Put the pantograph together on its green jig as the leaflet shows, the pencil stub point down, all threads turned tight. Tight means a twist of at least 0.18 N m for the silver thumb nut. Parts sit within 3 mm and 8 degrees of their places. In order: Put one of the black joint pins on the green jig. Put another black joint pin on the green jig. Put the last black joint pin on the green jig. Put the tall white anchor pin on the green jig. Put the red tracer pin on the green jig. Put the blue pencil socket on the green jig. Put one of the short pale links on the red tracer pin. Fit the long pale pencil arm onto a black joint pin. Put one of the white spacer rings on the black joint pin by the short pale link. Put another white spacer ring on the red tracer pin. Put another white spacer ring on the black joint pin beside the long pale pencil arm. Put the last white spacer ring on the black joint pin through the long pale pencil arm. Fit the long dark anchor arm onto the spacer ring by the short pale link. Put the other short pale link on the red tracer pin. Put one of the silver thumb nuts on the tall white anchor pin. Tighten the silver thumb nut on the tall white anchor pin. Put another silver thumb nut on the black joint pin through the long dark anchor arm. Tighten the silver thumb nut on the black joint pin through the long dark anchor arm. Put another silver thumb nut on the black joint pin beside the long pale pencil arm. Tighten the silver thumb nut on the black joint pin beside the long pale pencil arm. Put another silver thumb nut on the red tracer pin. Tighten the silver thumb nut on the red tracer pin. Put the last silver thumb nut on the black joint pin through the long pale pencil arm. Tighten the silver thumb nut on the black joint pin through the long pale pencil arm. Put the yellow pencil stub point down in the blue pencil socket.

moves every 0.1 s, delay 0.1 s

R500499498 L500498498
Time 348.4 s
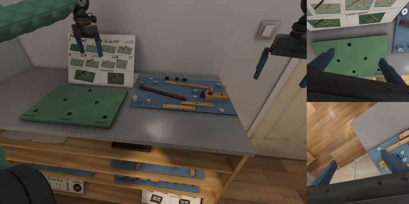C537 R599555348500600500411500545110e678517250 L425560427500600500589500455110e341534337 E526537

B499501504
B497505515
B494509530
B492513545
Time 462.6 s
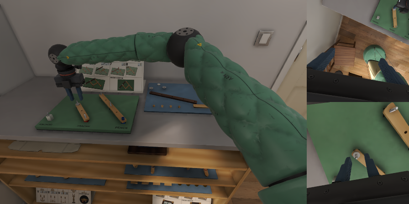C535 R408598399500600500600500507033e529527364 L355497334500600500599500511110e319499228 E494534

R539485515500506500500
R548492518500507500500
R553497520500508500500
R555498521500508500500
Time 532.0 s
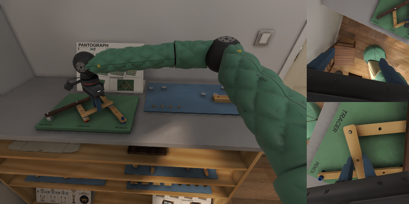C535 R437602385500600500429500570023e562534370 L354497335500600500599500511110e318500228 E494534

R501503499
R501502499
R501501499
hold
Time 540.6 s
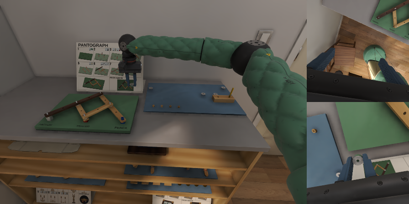C535 R467594424500600500400500494025e582537369 L354497334500600500599500511110e318500228 E494534

R449498470500481501500
R449498470500481501500
R449498469500481500500
R449498469500481500500
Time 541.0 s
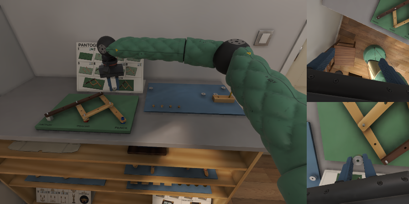C535 R446594412500600500405500467025e566536370 L354497334500600500599500511110e318500228 E494534

R449499470500482500500
R449498470500482501500
R449498470500481501500
R450498470500481501500
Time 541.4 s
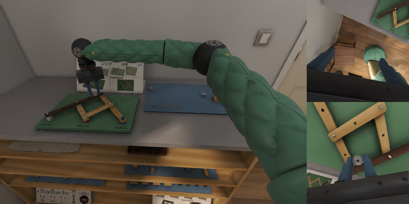C535 R424594400500600500417500444025e548537370 L354497334500600500599500511110e318500228 E494534

R450498470500481500500
R450498470500482500500
R448499469500481501500e443504487
R450499470501481501500
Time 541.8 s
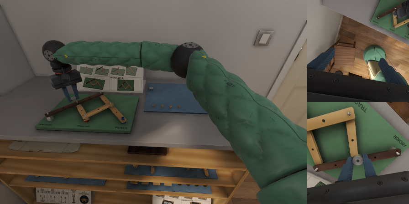C535 R405594390500600499433499426025e533538367 L355497334500600500599500511110e319500228 E494534

R452499471501482501500
R459500475500485501500
R467502480500488500500
R479502487500492500500
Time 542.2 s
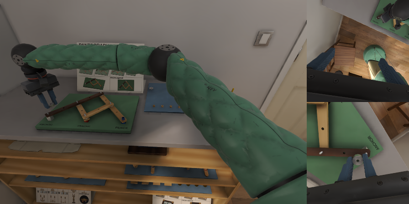C535 R386595379500600499453499412025e515539362 L355497335500600500599500511110e319499228 E494534

R489502492501495501500
R497501497
hold
hold
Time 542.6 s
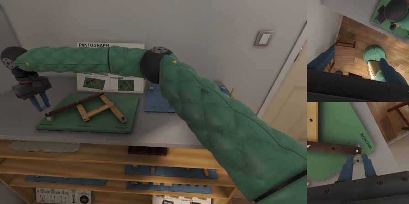C535 R382596377499600500458500409025e509540360 L355497335500600500599500511110e319499228 E494534

hold
hold
R502499499
R503499499
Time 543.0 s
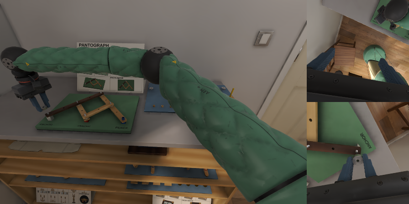C535 R382596377499600500458500409025e508540359 L355497335500600500599500511110e319499228 E494534

R504500498
R505501498
R505502497
R505502497
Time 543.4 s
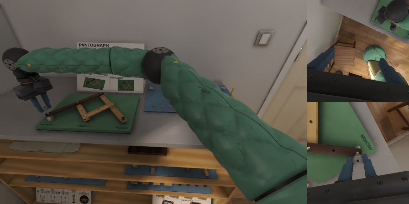C535 R383597377499600500458500409025e509540360 L355497335500600500599500511110e319499228 E494534

R504503497
R503503499
R502503499500500499500
R501503499
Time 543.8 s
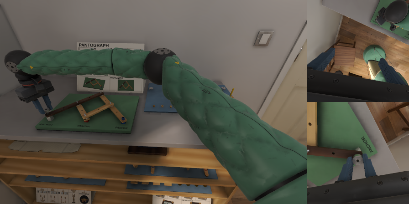C535 R384599376499600500458500409025e511541361 L355497335500600500599500511110e319499228 E494534

R501504498
R501504499
R502502499
R502501499
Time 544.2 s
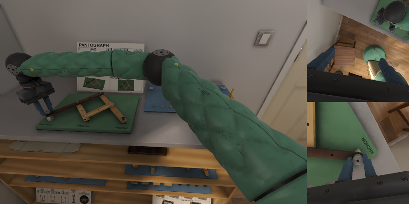C535 R384601376500600500458500409025e510542361 L355497335500600500599500511110e319499228 E494534

hold
hold
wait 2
R501499499500522500500
R501499499500545501500
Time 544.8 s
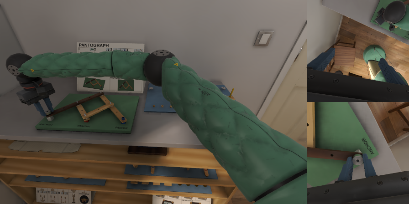C535 R384602376500600500456500410025e510542361 L355497335500600500599500511110e319499228 E494534

R501499499500556501500
R501499499500556500500
R501499500500555500500
R501499500500556500500
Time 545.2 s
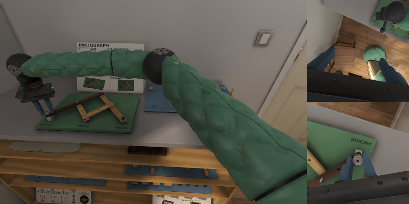C535 R384602376500600500406500467025e510541361 L355497335500600500599500511110e319499228 E494534

R501499500500557500500
R501499499501557500500
R502499499501556500500e492496496
R502499500501557500500
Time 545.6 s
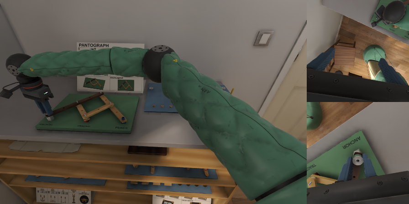C535 R384602376500600500411500545025e510539360 L355497335500600500599500511110e319499228 E494534

R502499500501557500500
R502499499501556500500
R502499499501556500500
R502499500500556500500
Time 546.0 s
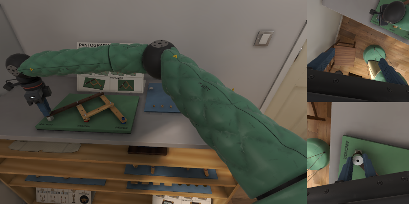C535 R384602376500600501471500596025e510535359 L355497335500600500599500511110e319499229 E494534

R502499500500557500500e490496495
R502499500500555500500
R502499499501557499500
R502499499501556499500
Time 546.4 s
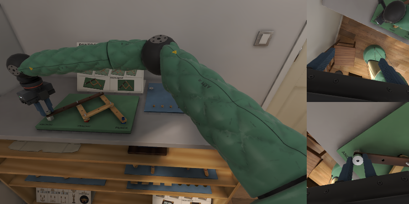C535 R384602376500600500550500587025e509531359 L355497335500600500599500511110e319499229 E494534

R501499499501556499500
R502499500500555500500
R502499500500556500500e489493493
R502499500500556500500
